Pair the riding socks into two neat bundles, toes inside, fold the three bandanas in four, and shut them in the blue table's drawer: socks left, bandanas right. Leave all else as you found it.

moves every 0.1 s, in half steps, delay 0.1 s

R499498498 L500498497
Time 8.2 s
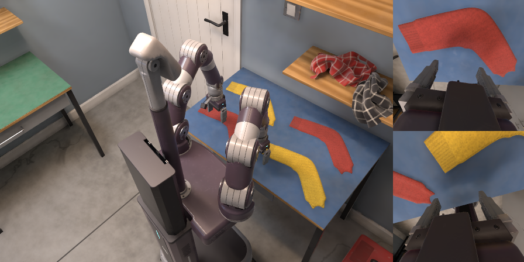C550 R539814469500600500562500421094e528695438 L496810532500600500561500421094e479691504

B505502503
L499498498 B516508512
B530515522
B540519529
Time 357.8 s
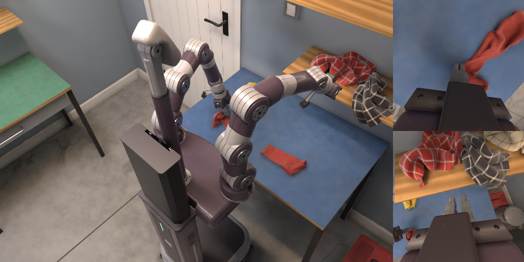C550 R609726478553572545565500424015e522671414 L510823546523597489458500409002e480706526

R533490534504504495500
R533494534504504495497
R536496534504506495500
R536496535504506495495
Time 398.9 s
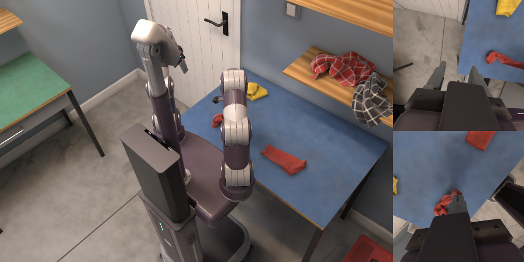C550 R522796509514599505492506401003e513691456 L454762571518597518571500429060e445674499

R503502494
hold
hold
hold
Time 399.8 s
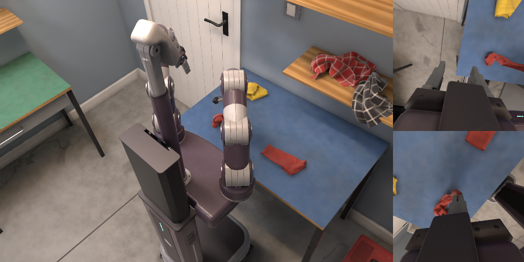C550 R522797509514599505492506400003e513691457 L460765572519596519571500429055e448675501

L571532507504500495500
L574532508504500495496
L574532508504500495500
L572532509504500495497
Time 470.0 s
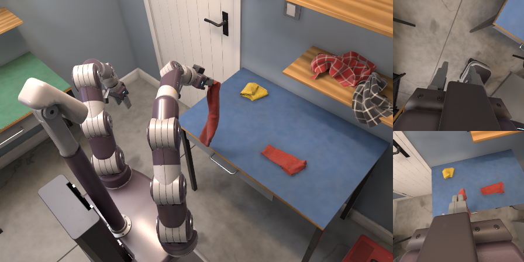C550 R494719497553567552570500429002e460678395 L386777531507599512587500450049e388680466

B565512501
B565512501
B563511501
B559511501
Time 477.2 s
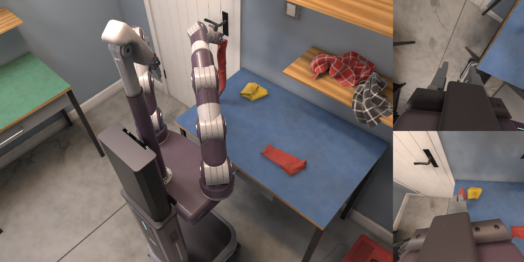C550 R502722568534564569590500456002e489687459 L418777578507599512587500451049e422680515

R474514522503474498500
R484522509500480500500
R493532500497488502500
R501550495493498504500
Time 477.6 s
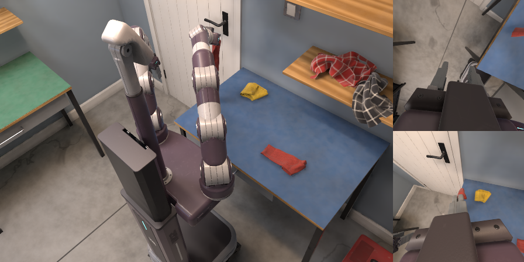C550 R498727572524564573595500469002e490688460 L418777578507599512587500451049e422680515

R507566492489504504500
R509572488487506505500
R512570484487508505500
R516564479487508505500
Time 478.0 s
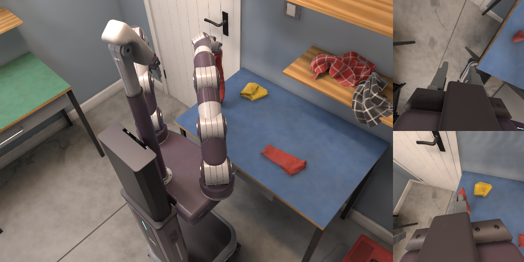C550 R500743570525571566594500465002e491691463 L418777578507599512587500451049e422680515

R520558475487510505500
R524554470488512507500
R531552466488512507500
R536550463488512507500
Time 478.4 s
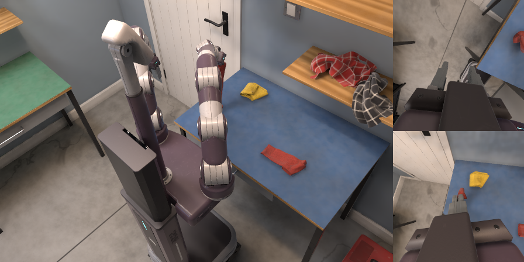C550 R506755565526578557590501457002e493692464 L418777578507599512587500451049e422680515

R537550460487512505500
R536548458487512505500
R534546459489510504500
R522528474493508504500
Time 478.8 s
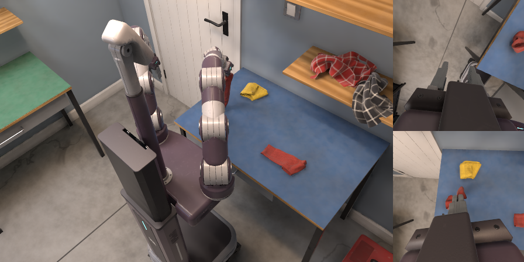C550 R514767557527584547586500450002e496693464 L418777578507599512587500451049e422680515

hold
R500498496
hold
R501498497
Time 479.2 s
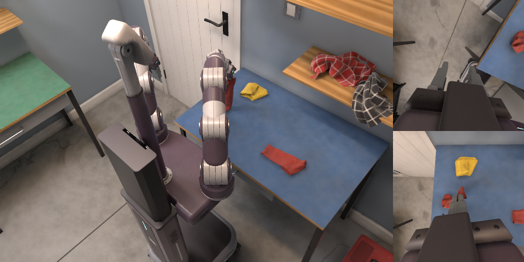C550 R514768555527585546586501448002e496693464 L418777578507599512587500451049e422680515

hold
hold
hold
R511520480497506502500
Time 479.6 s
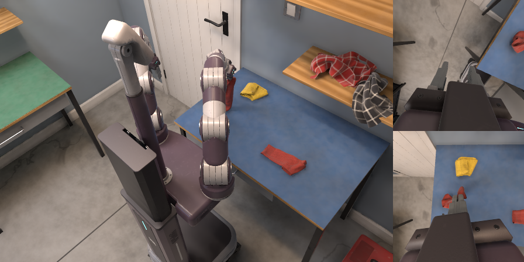C550 R514768556527585546586501448002e497693464 L418777578507599512587500451049e422680515

R525540463491512505500
R531548457490516506500
R527548459491518508500
R524550458491520508500
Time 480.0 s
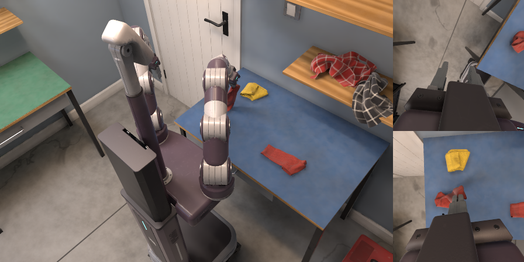C550 R520778548528589537579501439002e499694465 L418777578507599512587500451049e422680515

R522550458491522508500
R522550455493522508500
R521550453493520508500
R518550451491520508500
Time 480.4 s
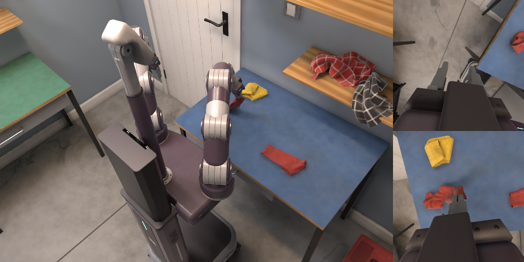C550 R525790539527592527569501427002e502697466 L418777578507599512587500451049e422680515

R518548451491520508500
R516548452492522509500
R516546452492522509500
R516546452493522508500
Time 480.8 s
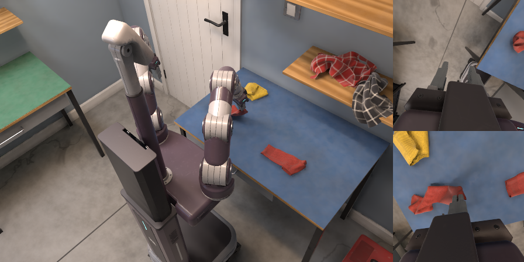C550 R529800529524596517556500417002e505700467 L418777578507599512587500451049e422680515

R515546450497522506500
R513544451499524505500
R511544447496524505500
R509544444496524505500
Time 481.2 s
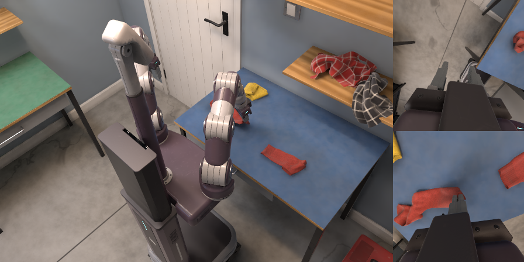C550 R532811518522597510541500409002e509703467 L418777578507599512587500451049e422680515

R507544443499524505500
R507540443499524505500
R506536441499524505500
R505530440499522505500
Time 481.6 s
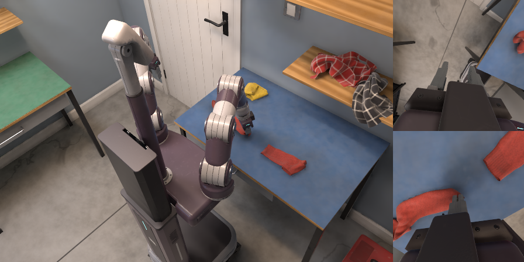C550 R533819508519598505526500403002e511705467 L418777578507599512587500451049e422680515

R506524439499520505500
R506518441499516505500
R503512445499512505500
R503508457499508503500
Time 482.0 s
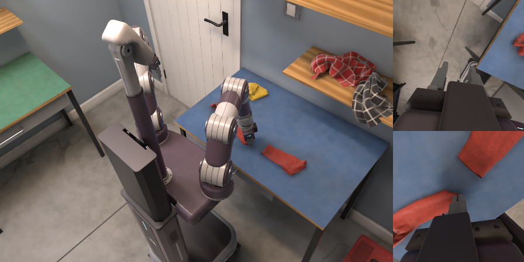C550 R535825495516599502513500401002e514706464 L418777578507599512587500451049e422680515

R502504471499506503500
R500502484
R500500493500502500500
hold
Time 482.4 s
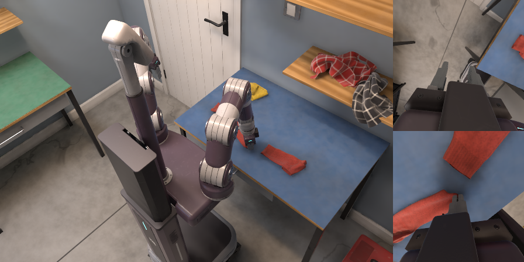C550 R535826490514599501509500400002e516705462 L418777578507599512587500451049e422680515

hold
hold
L519504494500502500500
L539510491502504499500
L559516487501506497500
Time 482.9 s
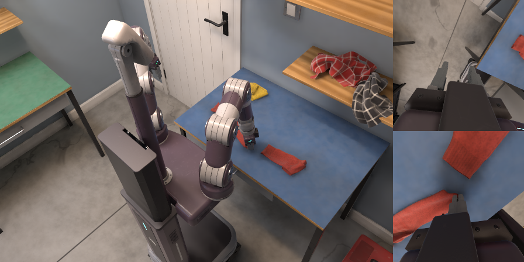C550 R535826490514599501509500400002e516705462 L421778578507599512587500450049e424680515

L572522484502508496503
L577524486502508496500
L576526484502508496495
L576528484502510496500
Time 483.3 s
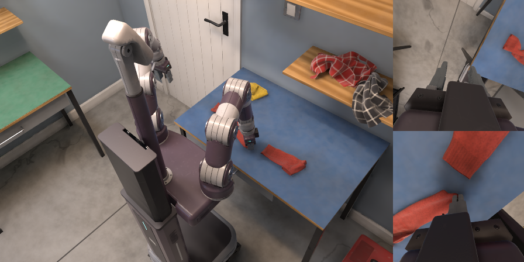C550 R535826490514599501509500400002e516705462 L436783575510599513584499445052e430681516

L574530485502510496500
L573532483501508495500
L573532483501508495500
L573534483502508496500
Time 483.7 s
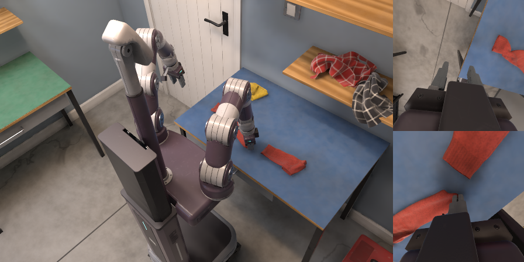C550 R535826490514599501509500400002e516705462 L453791573513598513580498440047e437684519

L573534483502508496500
L573534483501508495503
L575536482501508495500
L580538482501506495496
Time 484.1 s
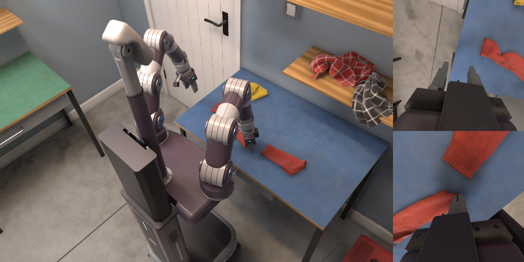C550 R535826490514599501509500400002e516705462 L469799570516598513576497435050e446689522

L582538483501506495500
L578540483501506495500
L571544482503506494500
L558548485503506494500
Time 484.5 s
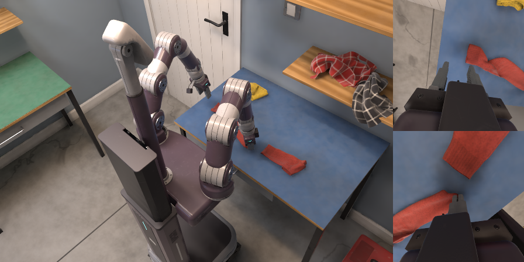C550 R535826490514599501509500400002e516705462 L486808567519597513573495432046e457696524

L542552485501506495500
L525556488
L513556490
L504546495
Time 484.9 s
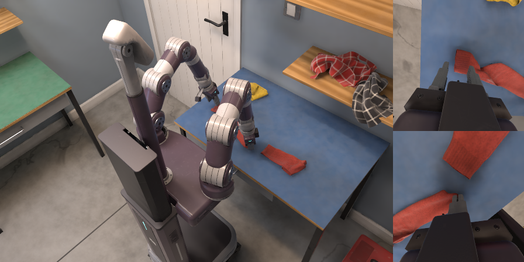C550 R535826490514599501509500400002e516705462 L494820564522597513571494429046e462706527

L501532497
L499514498
hold
L499498498
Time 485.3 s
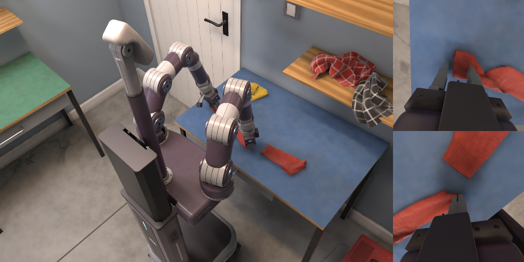C550 R535826490514599501509500400002e516705462 L494826564522597514571493429046e463710528

hold
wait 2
L500500500
hold
hold
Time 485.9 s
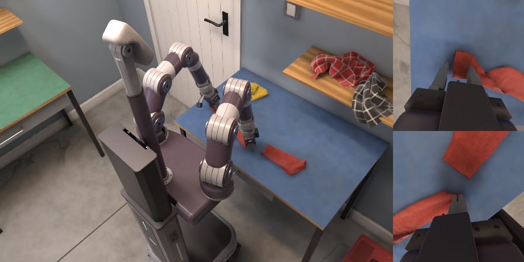C550 R535826490514599501509500400002e516705462 L494827564523596514571493429046e463710528

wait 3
L501500497
hold
L499500498
hold
hold
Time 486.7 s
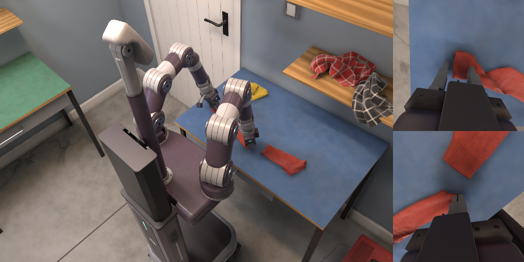C550 R535826490514599501509500400002e516705462 L494827564523596514570493429046e463711528

L502500499
hold
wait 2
L499500498
L501500497500500500492
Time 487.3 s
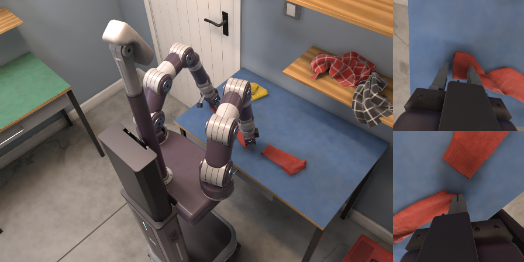C550 R535826490514599501509500400002e516705462 L495827564523596514570493429046e463711528

L501500495
L504498491500500500492
L507498492
L505498493502500499490
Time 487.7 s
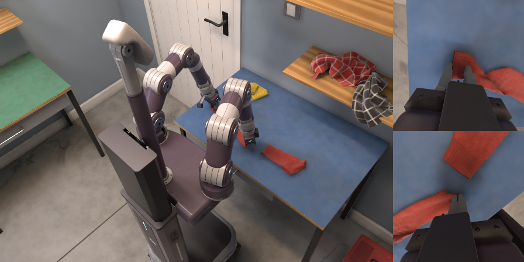C550 R535826490514599501509500400002e516705462 L495828563523597513571493429030e464711528

L505500493502500499490
L505500493500500500492
L504500491
L504500491500500500495
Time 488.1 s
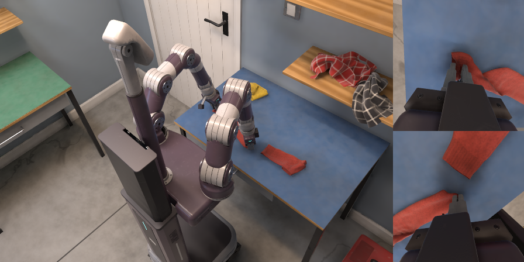C550 R535826490514599501509500400002e516705462 L497828562523596514571494429012e465711527

L505500493
L505502493500500500495
L507500492
L505500493
